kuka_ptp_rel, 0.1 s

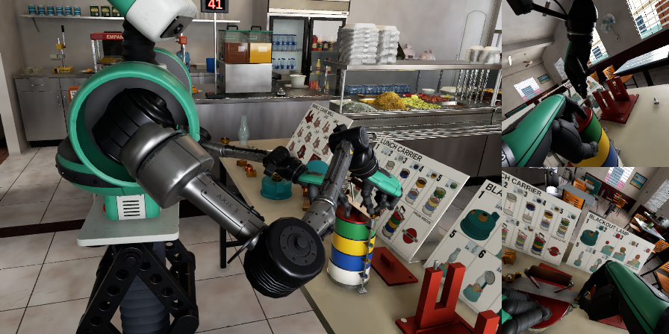R joints 48 30 -51 105 30 -81 61, 523 -55 242, 2 20 -98, 100 -7 1, 0, tips 13 39 123, 17 53 124, 7 44 64, -10 41 57, -21 41 52. L joints 21 42 -46 116 29 -29 27, 456 11 195, 30 -45 -84, -72 47 -51, 29, tips 15 -16 125, 15 -78 125, 6 -43 74, -10 -41 66, -22 -39 59. Torso joints 410. Base. Camera 84 -799 646, 17 92 -35, 98 -17 2

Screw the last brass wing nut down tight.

R: PTP_REL {A1 -1.41, A2 -2.06, A3 0.72, A4 0.45, A5 -4.41, A6 -4.17, A7 9.03}
R: GRIP(0.4)
L: GRIP(14.8)
